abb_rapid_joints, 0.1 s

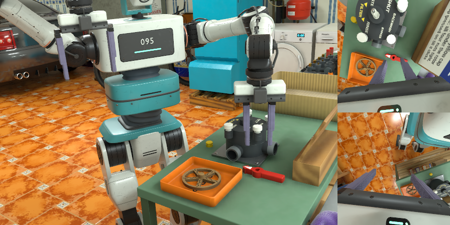R joints -9 132 45 121 -39 91 -128, 290 -235 308, 0 0 -100, 0 100 0, 128. L joints 103 18 -109 60 108 -84 7, 588 143 107, 0 0 -100, 53 85 0, 48. Torso joints 360. Camera 1325 -416 528, -87 35 -34, 40 91 -7
T_ROB_R: MoveAbsJ [-8.6,131.5,45.0,121.4,-39.0,90.8,-127.7], vmax, fine, tool0;
T_ROB_R: g_MoveTo 128.0;
T_ROB_L: MoveAbsJ [102.6,17.5,-109.0,59.9,108.1,-83.5,7.1], vmax, fine, tool0;
T_ROB_L: g_MoveTo 48.4;
Set_torso [360.3];

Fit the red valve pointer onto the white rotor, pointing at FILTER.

T_ROB_L: MoveAbsJ [100.9,16.1,-112.4,58.9,108.9,-79.2,33.4], vmax, fine, tool0;
